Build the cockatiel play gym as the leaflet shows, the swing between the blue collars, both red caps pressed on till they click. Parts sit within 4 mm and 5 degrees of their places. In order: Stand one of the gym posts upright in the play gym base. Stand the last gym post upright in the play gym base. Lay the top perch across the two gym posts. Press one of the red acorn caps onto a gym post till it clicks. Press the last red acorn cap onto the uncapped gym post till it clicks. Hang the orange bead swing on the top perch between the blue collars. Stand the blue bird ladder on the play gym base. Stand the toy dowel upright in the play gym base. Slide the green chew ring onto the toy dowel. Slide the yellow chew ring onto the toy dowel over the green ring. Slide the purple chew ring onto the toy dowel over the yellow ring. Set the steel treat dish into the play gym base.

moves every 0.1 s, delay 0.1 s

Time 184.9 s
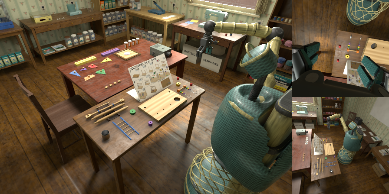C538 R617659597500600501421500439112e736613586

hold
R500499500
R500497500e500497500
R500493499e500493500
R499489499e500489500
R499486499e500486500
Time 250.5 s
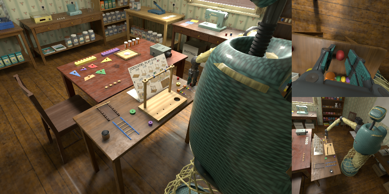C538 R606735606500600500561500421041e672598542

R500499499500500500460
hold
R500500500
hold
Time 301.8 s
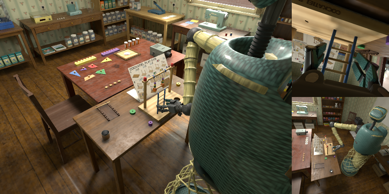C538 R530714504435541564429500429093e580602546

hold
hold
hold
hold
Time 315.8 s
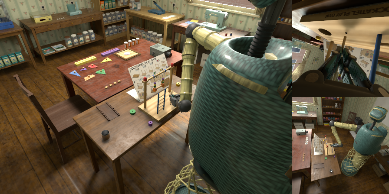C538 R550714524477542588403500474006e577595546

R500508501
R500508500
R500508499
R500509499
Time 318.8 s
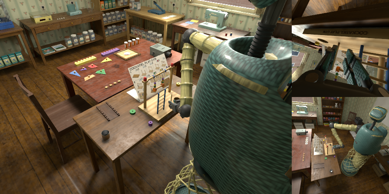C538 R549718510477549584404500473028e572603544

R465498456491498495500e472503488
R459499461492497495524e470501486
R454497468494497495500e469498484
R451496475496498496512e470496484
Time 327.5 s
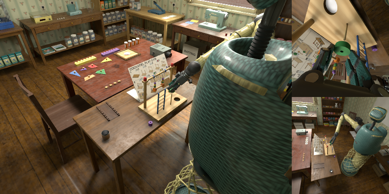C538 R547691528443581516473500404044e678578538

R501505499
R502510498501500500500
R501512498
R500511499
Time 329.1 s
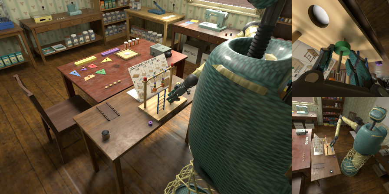C538 R547718528443581516473501404044e668592543

R500516499
R500512499
R500507499
hold
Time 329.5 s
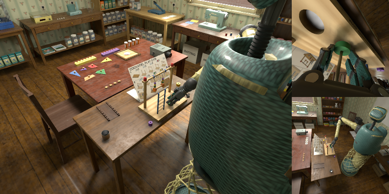C538 R547724527443581516473501404044e665597544

R500500500
hold
hold
R500500500500500500514
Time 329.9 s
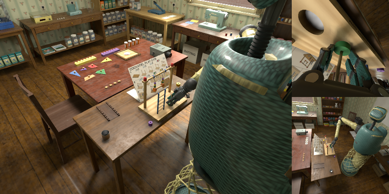C538 R547724528443581516473501404044e665597544

hold
hold
hold
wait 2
R503489498e509494497
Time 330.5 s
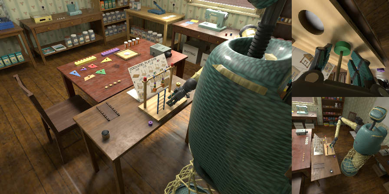C538 R547725528443581516473501404059e665597544

R508477497500501500500e520488493
R517468497500504501500e535488486
R526466499500508501500e550493477
R536474506499512501500
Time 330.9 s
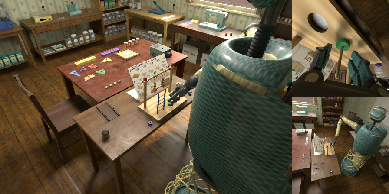C538 R551716527443580518471500404059e674593541

R542486515497515501500
R538492529495515498500
R528492541494515495497e531506478
R516491548493515493500
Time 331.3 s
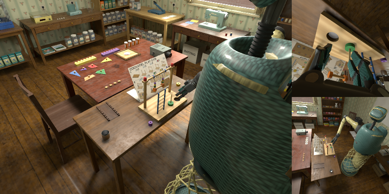C538 R568708533447581525453496412059e697594527

R509492550493514491500
R505492552493514490500
R503494553493514489500
R501497554494514490500
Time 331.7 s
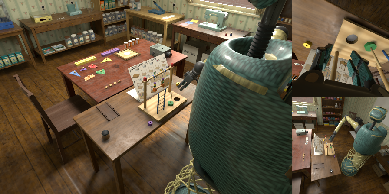C538 R573705555463589526435494425056e697592527

R501501554494514490500
R501505552492514491500
R502508552491513491500e453483523
R501512551490512491500e451490522
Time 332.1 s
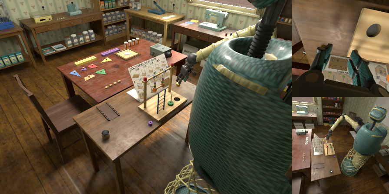C538 R574706577480596521420497440056e680582537

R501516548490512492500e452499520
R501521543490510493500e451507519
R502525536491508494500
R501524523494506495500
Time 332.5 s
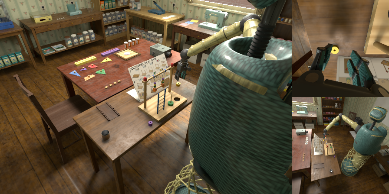C538 R575713599494600507411498455056e659582546

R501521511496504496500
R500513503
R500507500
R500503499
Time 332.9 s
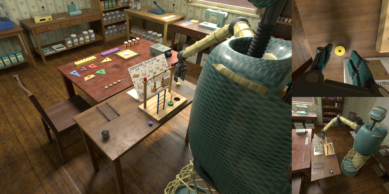C538 R575722606500600499408500461056e648587549

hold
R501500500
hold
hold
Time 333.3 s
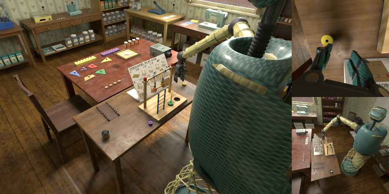C538 R575724606500600500408500461056e647587550

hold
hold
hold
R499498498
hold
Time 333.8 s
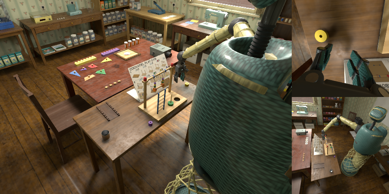C538 R576724606500600500408500461056e647587550

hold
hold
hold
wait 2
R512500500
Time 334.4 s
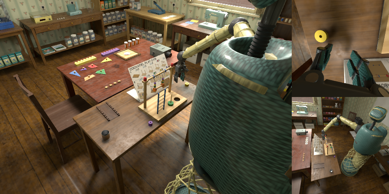C538 R576723605500600500408500461056e648587550

R527501500500501500500
R541503500
R545506500
R534516500
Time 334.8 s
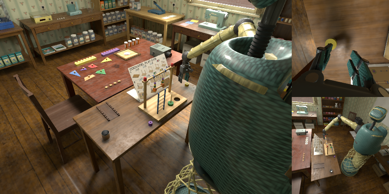C538 R589724606500600500408500462056e656588547

R517524499
R506522499
R502514499
R500506498
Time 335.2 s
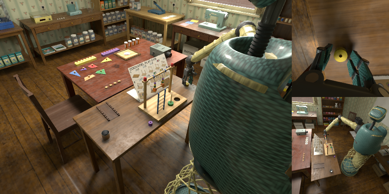C538 R596734606500600500408500462056e659591547

R499502498
hold
hold
R498499499
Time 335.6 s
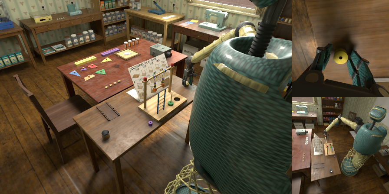C538 R596735606500600500408500462056e658592547

hold
R500500500500500500460
R502501500500500500460
R502501500500500500460
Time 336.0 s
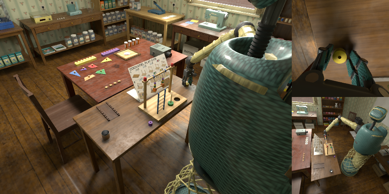C538 R595735605500600500408500461042e658593547

R501500500500500500465
hold
hold
hold
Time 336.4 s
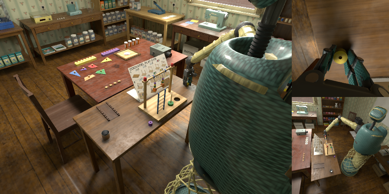C538 R596735606500600500408500461035e658593547

hold
R500488499500501501500
R499476497500502501500
R495464488499504502500
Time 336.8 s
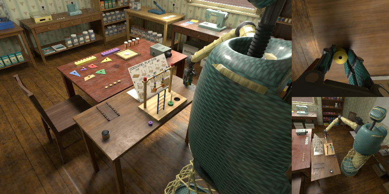C538 R596732606500600500407500463035e659592546

R491460478499506504500
R487462468499508505500
R483468460498509504500
R480472457498509504500
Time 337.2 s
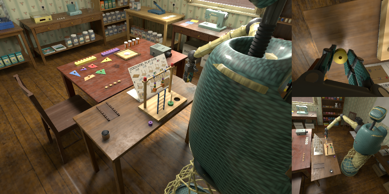C538 R592716595494600500404494472035e672586541

R480473457499509503500
R481473457499508502500
R479471458500507502500
R477473460500507501500
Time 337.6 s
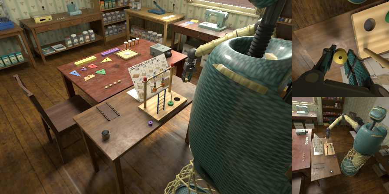C538 R584704577490599500402490484035e682583536

R474476460500508500500
R471480460500508498500
R469483459500509497500
R467485458499510497500
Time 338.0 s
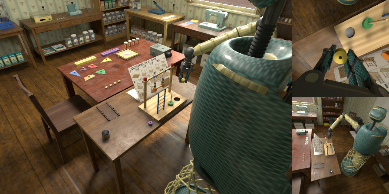C538 R572695560491600503401491496035e682580536

R467488459498512497500
R466492459498513496500e458484516
R466495460498513496500
R469498464498511497500
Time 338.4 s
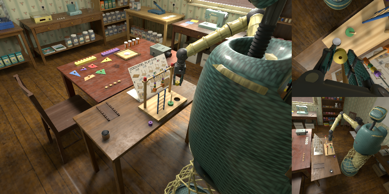C538 R558690542497600502401496514035e666573542

R473500469498509498500
R482506479498506499500
R491510490
R498509498
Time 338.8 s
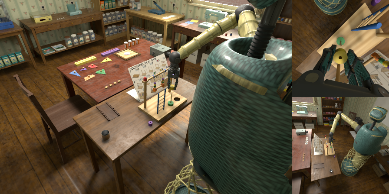C538 R548691531500600500403500526035e649568547

R500506500500500500500
hold
R500501499
hold
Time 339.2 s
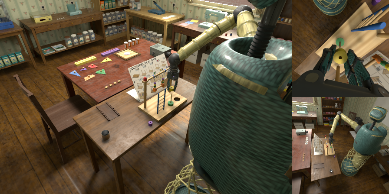C538 R548694531500600500403500526035e646569548

R501500500
hold
hold
hold
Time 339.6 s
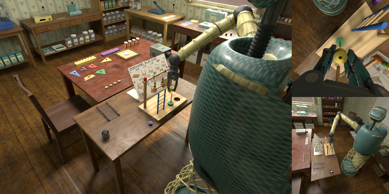C538 R548694531500600500403500526035e647569548

hold
hold
hold
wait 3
R500505493
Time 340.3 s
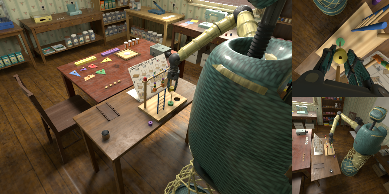C538 R548694531500600500403500526035e647569548

R501511487
R501513489
R500511496499500500500
R500509500
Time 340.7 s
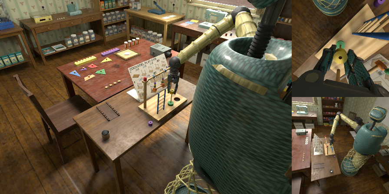C538 R549698527500600500403500526035e644571548

R500509500
R500509499
R499510499
R499512499
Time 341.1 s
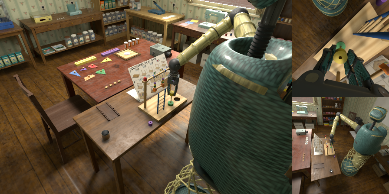C538 R549703528500600499403501526035e642573549

R500515500e495510502
R500520500
R500524499
R500527499
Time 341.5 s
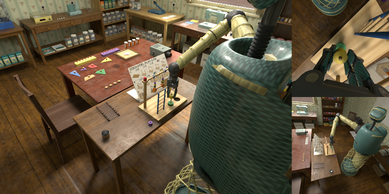C538 R549710528500600499403501526035e639576550

R499526500
R499520499
R500513499
R500508500
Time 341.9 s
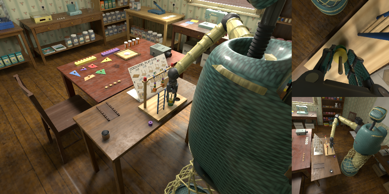C538 R548721528500600499403501526035e634581551

R500506499
R500504499
hold
hold
R500501500500500500515
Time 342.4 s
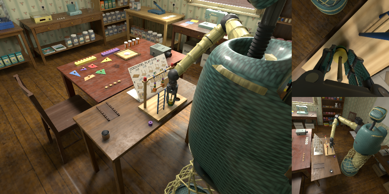C538 R549723528500600499403500526035e633583552

hold
hold
hold
hold
R500500499
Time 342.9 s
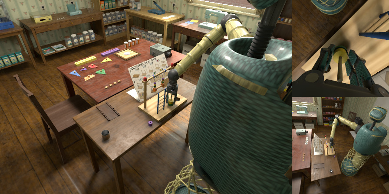C538 R549723528500600499403500526050e633583552

hold
hold
hold
hold
R500488500e509495499
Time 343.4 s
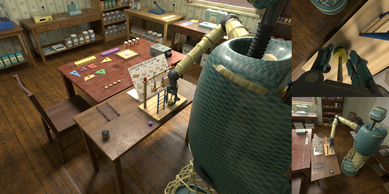C538 R549723527500600499403500526050e632583552

R500475500e513490497
R500462499e519481496
R499453499500501500500e519479494
R498448499500504500500e521476493
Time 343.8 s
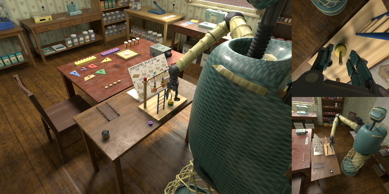C538 R549711527500600499403500526050e638578551

R496449498500508499500e517478493
R491450494500513499500e507479494
R484452489501516499500e497479496
R476458482501515498500
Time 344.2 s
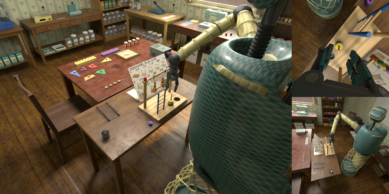C538 R546689526500600500408500540050e646569548

R471466475500514498500
R466473470500512499500
R466480465500509499500
R465488462500506499500e451488501
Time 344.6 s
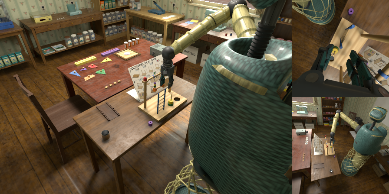C538 R533675515501600501418501557050e634559547

R465496461500503500500
R467509462500500500500
R470520464
R473531467500498501500
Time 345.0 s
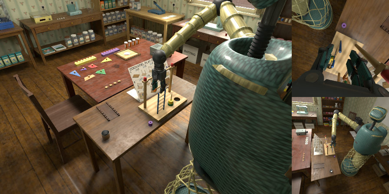C538 R519675499503600501420501560050e611555547

R477538471499497501500
R483543474e458529499
R487545476499499501500e462533498
R491547478e467534498
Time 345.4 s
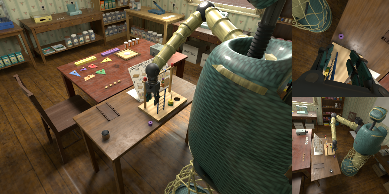C538 R510692486503600501418502558050e589563546

R493548481500501502500e471536497
R496549486500502502500e478538498
R498546491499502502500
R500537496499502501500
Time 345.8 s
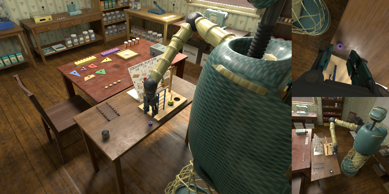C538 R507712479501600500419501559050e575579544

R500527499
R500516500
R500509500
R501504500
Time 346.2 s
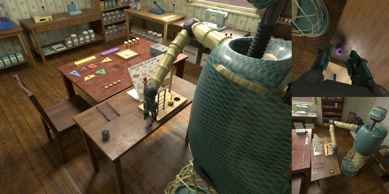C538 R507722478501600500420501560050e571588543

R501502500
R500501500
hold
hold
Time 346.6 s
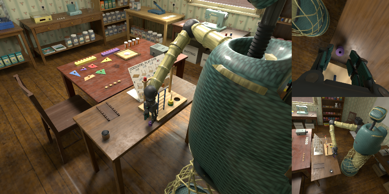C538 R507723478501600500420501560050e571589543

R501509500500501501500
R502518501
R501522501
R500521500
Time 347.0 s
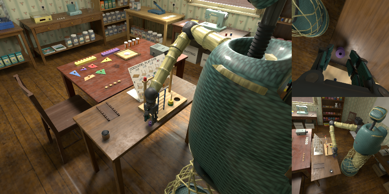C538 R508728478500600500421500561050e571591543

R500516500
R500509499
R500505500
R500503500
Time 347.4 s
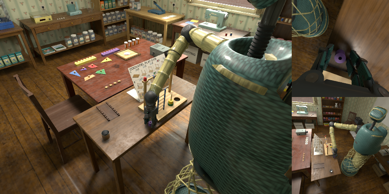C538 R508735478500600500420500561050e569596543

hold
hold
hold
R500500500500500500460
R500500500500500500460
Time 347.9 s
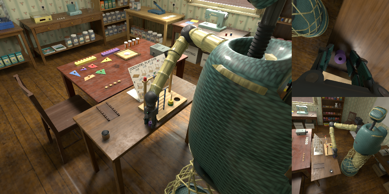C538 R508735478500600500421500561050e569597543

R500500500501500500460
R500499500501500500473
R500499499500500500500
hold
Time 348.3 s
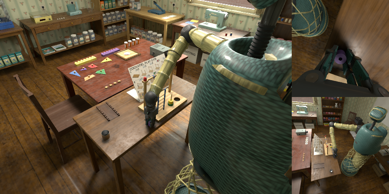C538 R508735478500600500420500561026e569597543

hold
R500500500
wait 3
R500500500
Re503504501
R500500500
hold
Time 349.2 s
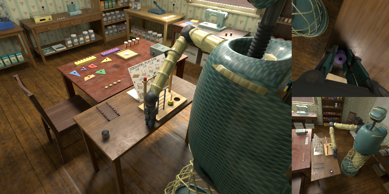C538 R508735478500600500420500561026e569597543

R500500500
hold
R500498500
R500489500
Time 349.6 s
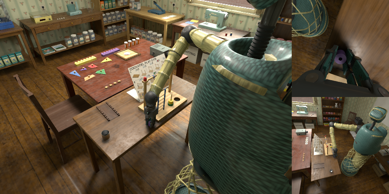C538 R508735478500600500420500561026e570598543

R502477500500499500500
R507464499500497498500
R514457498500495497500
R521455499499494496500
